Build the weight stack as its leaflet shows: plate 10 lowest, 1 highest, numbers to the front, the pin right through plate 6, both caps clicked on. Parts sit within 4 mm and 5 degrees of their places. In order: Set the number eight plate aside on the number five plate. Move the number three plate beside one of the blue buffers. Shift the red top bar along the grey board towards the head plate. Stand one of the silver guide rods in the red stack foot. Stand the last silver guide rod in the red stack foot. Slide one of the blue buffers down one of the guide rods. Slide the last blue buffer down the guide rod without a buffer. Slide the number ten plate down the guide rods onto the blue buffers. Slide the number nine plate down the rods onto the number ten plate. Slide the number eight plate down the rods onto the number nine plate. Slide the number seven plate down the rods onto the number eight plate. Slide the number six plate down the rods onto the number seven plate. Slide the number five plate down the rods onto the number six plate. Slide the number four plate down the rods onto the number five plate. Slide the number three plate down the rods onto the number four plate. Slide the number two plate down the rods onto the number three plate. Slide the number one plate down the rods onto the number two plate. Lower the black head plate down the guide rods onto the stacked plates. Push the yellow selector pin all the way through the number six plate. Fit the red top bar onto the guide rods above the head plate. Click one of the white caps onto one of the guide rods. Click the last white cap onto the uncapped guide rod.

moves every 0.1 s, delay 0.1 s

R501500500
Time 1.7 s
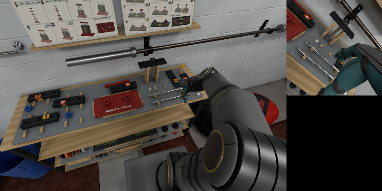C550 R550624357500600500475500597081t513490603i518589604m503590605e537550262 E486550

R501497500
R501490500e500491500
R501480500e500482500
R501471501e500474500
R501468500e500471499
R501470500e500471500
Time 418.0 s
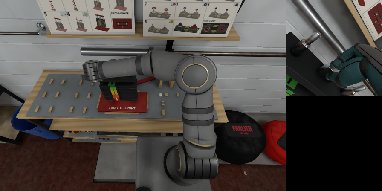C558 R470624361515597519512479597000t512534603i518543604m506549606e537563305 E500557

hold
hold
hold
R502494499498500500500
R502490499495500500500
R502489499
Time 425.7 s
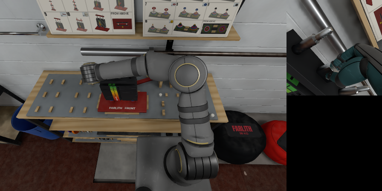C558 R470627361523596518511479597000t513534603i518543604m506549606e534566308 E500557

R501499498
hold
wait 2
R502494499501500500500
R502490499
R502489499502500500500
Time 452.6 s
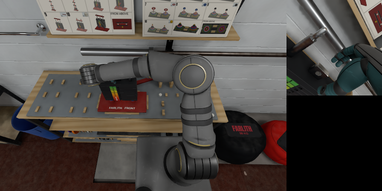C557 R469625357519597518512480597055t512505605i518573606m504573605e535563305 E500557

R516500470
R524503475e514489487
R534507480e520488484
R544509485499500499500e526487480
R553512493499497498500e531486475
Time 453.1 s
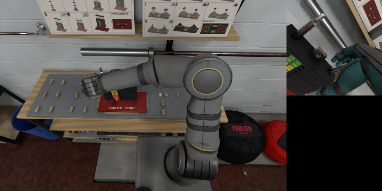C557 R475625346519597518512479597056t512505605i518574606m504574605e540557298 E500557

R560513499499495496500e537489474
R566514507498491494500e545495479
R570513514498489493500e553503486
R571512521497487493500
R571511525497486493500
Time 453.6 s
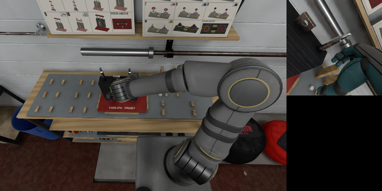C557 R497630347522596519503480598056t512505605i518574606m504574605e556553289 E500557

R570511528496484492500
R569510531496483492500
R568510533496482492500
R567509534497482493500
R567509535497481494500
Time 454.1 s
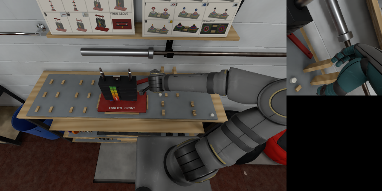C557 R523635358527594519480487597056t512505605i518574606m504574605e579561283 E500557

R567509535496481494500
R567510536496481495500
R566510537496481495500e525526501
R566510537497481496500e527534506
R566511537497482497500e529543510
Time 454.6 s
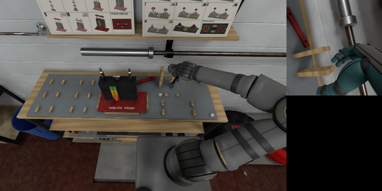C557 R549639373529593520455495589056t512505605i518574606m504574605e591569278 E500557

R567512535497483498500e529551512
R567513534498484498500e526556516
R567515532498485498500e520556519
R568517530498486499500e513554521
R568520527499490500500e507549522
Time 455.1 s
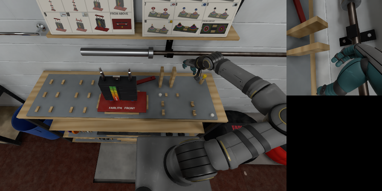C557 R574644387527594523436500577056t512505605i518574606m504574605e602588282 E500557

R567521524e502544522
R563522520
R557521516501499500500
R548519511
R538515507
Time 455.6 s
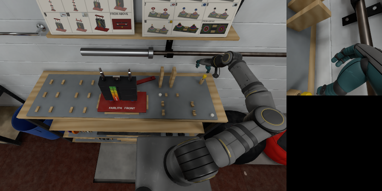C557 R599653397524594524430500571056t512505605i518574606m504574605e603605290 E500557

R524509503
R513504501500500500500
hold
hold
hold
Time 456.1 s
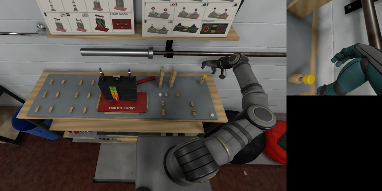C557 R608657399524594524429500571056t512505605i518574606m504574605e602610294 E500557

hold
hold
hold
R501499500
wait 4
R503508502t500504500i500496500m500495500
R506517505
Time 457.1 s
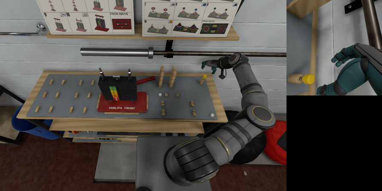C557 R608657399524594524429500571056t512505605i518574606m504574605e601610294 E500557

R509529508i500496500
R510535509t500500499i499500500m500499500
R508537507t501510499i500493499m500496499
R506534504t500501500i500499500m500499500
R503528502
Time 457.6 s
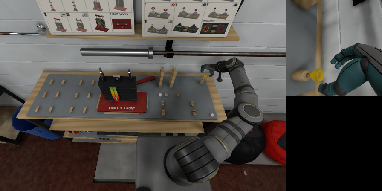C557 R611669402524594524429500571043t513512604i518567605m504567605e598615299 E500557

R502522500m500502500
R501514499
hold
hold
hold
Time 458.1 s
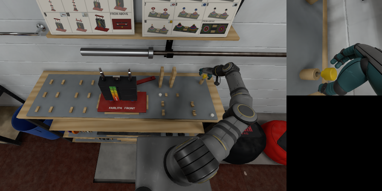C557 R611676403524594524429500571046t513510605i518568606m504569605e597620301 E500557

hold
Rt500503500i500497500m500498500
Rt500505500i500495500m500495500
Rt500505500
Rt500505500i500495500m500495500
Rt500504500i500494500m500495500
Rt500504500i500494500m500495500
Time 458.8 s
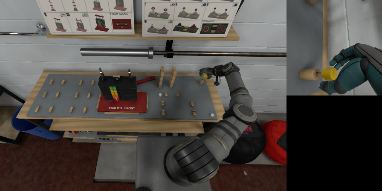C557 R611676403524594524429500571035t513515605i518563606m504563605e597620301 E500557

Rt500505500i500494500m500495500
Rt500505500i500494500m500495500
Rt500505500i500494500m500495500
Rt500505500i500494500m500495500
Rt500505500m500495500
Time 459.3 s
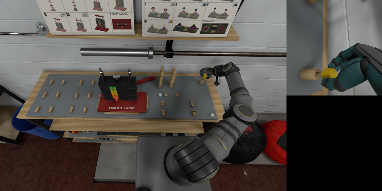C557 R611676403524594524429500571022t513521605i518555606m504556605e597620301 E500557

Rt500500499i500499499m500495500
Rt500503499i500496499m499500500
Rt500510498i500492498m500499499
Rt501517496i499489497m500497498
Rt502519495i499487496m501495498
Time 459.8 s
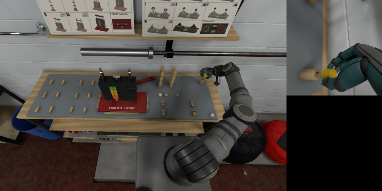C557 R611676403524594524429500571018t513522605i518552606m503553605e597620301 E500557

Rt502516495i499489496m500496498
Rt501512497i499490497
hold
hold
R501489499
R501479499e502493500
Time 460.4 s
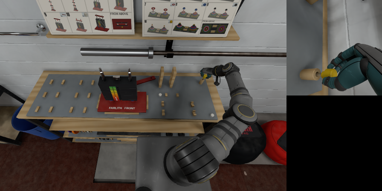C557 R611676403524594524429500571017t513523605i518552606m503553605e597620301 E500557

R501468499e503488498
R501463499
R500461498
R499460497
R497459491500500499500
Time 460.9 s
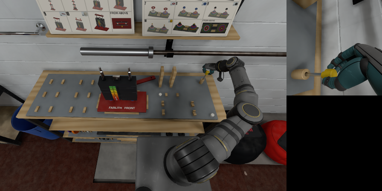C557 R611665403524594524430500571017t512523605i518552606m503553605e598614299 E500557

R494457485
R488455477499500499500e513475474
R482454471499500498500t502514496e513470468
R474454467499498496500t502515495i499489496e511467466
R468456465498496493500t502517495i499488496m501495499e507464467
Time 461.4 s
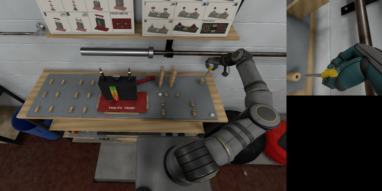C557 R608649397526594524430501571017t512523605i518552606m503553605e602606292 E500557

R463460466498493490500m501495498
R460464468498490487500
R458468470498487484500t502517495
R456472472498485482500
R454475473498484480500
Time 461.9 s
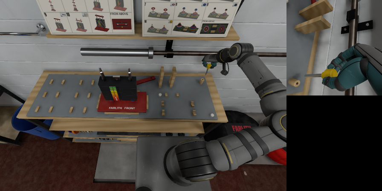C557 R594634385537590525424513564016t513523605i517552606m504553605e604591280 E500557

R453478475498483480500e487469493
R453481476497483480500e485472497
R453483478497483480500e484474501
R454486479497483480500e483475504
R454487480497482481500t502516495i500489496
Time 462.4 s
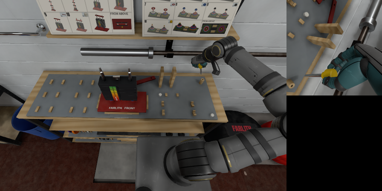C557 R577625376553578533419536546016t513523605i517552606m504553605e599579276 E500557

R455489481497482481500t501512497i500491497m500497499
R455490482497482481500
R455491482497481481500
R455492482497481482500
R456493481497481482500
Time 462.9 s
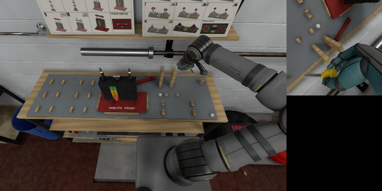C557 R559621369563564544423559525017t512523605i518552606m504553605e592570277 E500557

R456494482497481483500
R456495481497480483500
R455496482497480483500e477487517
R456497481498479483500
R456498481498479484500
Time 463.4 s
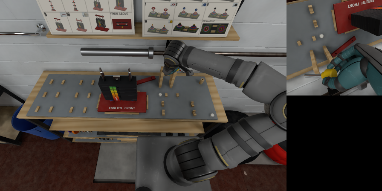C557 R543619363563552558434575505017t512523605i518552606m504553605e584564282 E500557

R456499480498479484500
R455500480498479485500
R455501480499479485500
R455502479500478485500t502514496m500496498
R455504478500478485500t503515495i499489496
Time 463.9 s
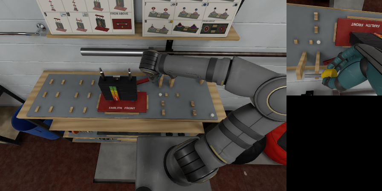C557 R523618356554539575456588486017t512523605i518552606m504553605e574559287 E500557

R455506477500477486500t503517495m500495498
R454508476501477486500i499488495
R455510475501477486500
R455513473502477487500
R456515472502478487500e457494505
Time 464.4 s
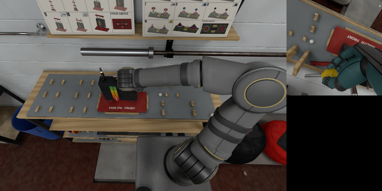C557 R504621348536529589480595476016t513524605i518551605m503553605e560555290 E500557

R458519470502478487500
R460522469503478487500
R463527467503478487500
R465531466504478488500
R468536465504479488500
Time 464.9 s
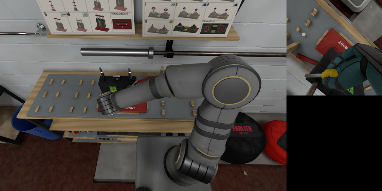C557 R486629338513521597505597478016t513524605i518551605m503553605e544553291 E500557

R471540465504479488500e453525528
R475543467504480488500e451530528
R479544470504482488500e451534525
R483543476503484490500
R487540482503487491500
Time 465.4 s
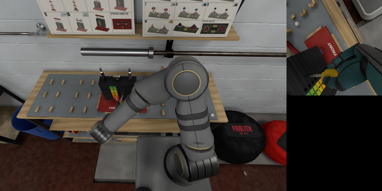C557 R474645326489516598526596487016t513524605i518551605m503553605e527561300 E500557

R491537492502488492500
R494534501502490492500
R497528511501492493500
R499521518501493495500
R501514523501495496500
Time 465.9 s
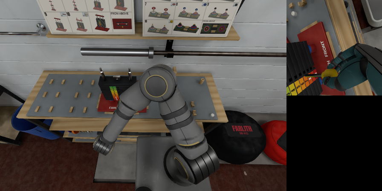C557 R469660323476514596539592496016t513524605i518551605m503553605e514572305 E500557

R502509525501496497500
R502504519501497498500t501512497i499492498m501496499
hold
hold
hold
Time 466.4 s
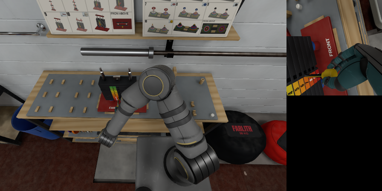C557 R469664331471514595543590499017t513523605i518552606m504553605e515574307 E500557

hold
R501499500501502500500
R501499501502505500500e494510504
R500499502504507500500
R500499502504507500500
R501499503504506500500
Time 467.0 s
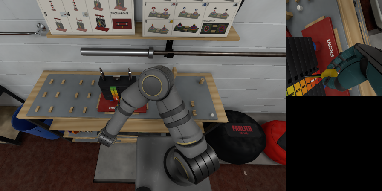C557 R469664332475513596543590499017t513523605i518551606m504553605e514576308 E500557

R501499504
R501498506
R501498507
R502498506
hold
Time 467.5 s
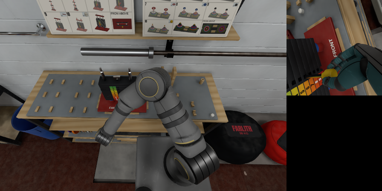C557 R469664334480510597543590500017t513523605i518551606m504553605e512577308 E500557

hold
hold
hold
R501498502
R501498506
R501498509
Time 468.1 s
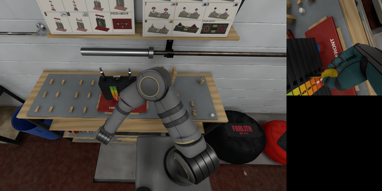C557 R469664335480510597543590500017t513523605i518551606m504553605e513577309 E500557

R502498510
R502498509
R502498509
hold
hold
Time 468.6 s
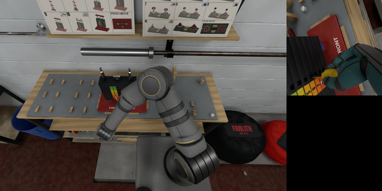C557 R470664339480510597543590500017t513523605i518551606m504553605e514577309 E500557

R501499501
hold
hold
hold
R502498505
R502498511
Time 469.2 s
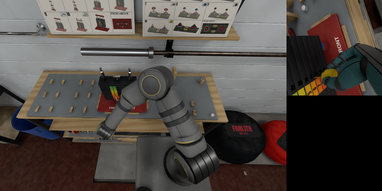C557 R470664340480510597543590500017t513523605i518551606m504553605e514577309 E500557

R502498517
R502498519
R502498519
R502498518
R502498513
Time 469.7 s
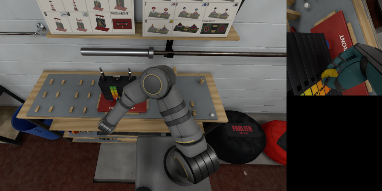C557 R470664346480510597543590500017t513523605i518551606m504553605e516577310 E500557

hold
R501498502
hold
hold
R501498501
R501498502
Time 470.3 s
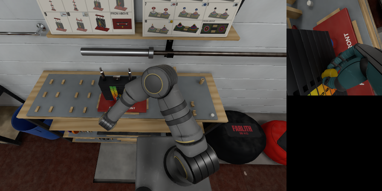C557 R470664349480510597543590500017t513523605i518551606m504553605e517577311 E500557

hold
Rt502514496i499491497m500495498
Rt502516495i499490496m500494497
Rt502517495i499489496
hold
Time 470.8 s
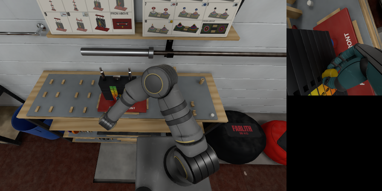C557 R470664350480510597543590500016t513523605i517551606m504553605e517577311 E500557

hold
Rt501509498i500494498m500497499
Rt500499500i501500500m500500501
Ri500501500m500501500
Rt500499500i500502500m500502500
Rt500498500i499502500m500502499
Rt500497500i500503500m500503500
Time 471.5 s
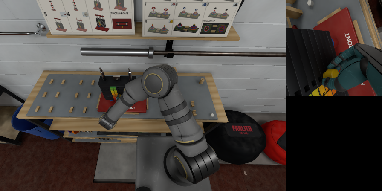C557 R470664350480510597543590500020t513522605i518553606m503555605e517577311 E500557

Rt500492500i500512500m500509500
Rt500490500i500514500m500512501
hold
R501499499m500505500
hold
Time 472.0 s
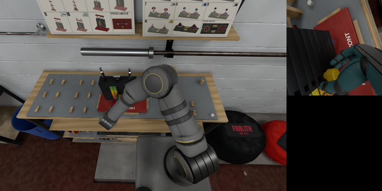C557 R470664350480510597543590500041t512512605i517566606m503566605e517577311 E500557

hold
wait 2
R501498489t500501500i500499500m500499500e498504502
R501497480
R501494476500501501500
R501490478500502502500
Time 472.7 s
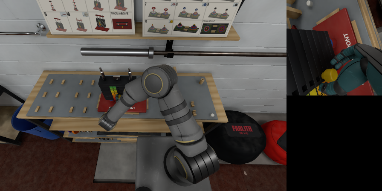C557 R470664348480510597543590500044t512511605i517568606m503567605e517577311 E500557

R501481483500505505500
R502472489500508507500
R502463494499511510500
R503458499499514513500
R503454503498516516500e520478490
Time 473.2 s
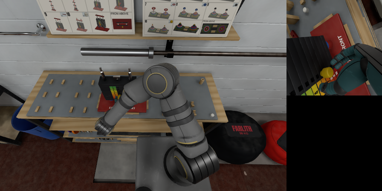C557 R470657342486509599537593497043t512512605i517567606m503567605e518572308 E500557

R503452506498518517500e521479489
R504452508498519518500e521481489
R504453509498519518500e519483488
R505455509499519518500
R505456510499519518500
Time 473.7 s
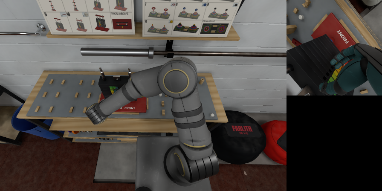C557 R472640344507511599514598488043t512512605i517567606m503567605e527563303 E500557

R506458511498519519500
R507459511498519519500
R508461512498519519500
R508462512498519518500
R509463513498519518500e511496496
